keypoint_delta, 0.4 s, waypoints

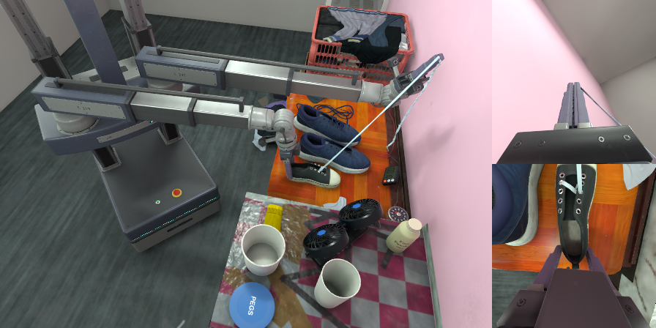R 160 880 642, 20 98 -6, -25 0 -97, 48. L 476 438 662, 0 -88 -47, -96 13 -25, 1. Camera 912, -1 80 61, 100 1 0

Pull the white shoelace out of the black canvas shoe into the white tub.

R500500500497500492501500510 L515497573510495511501497511
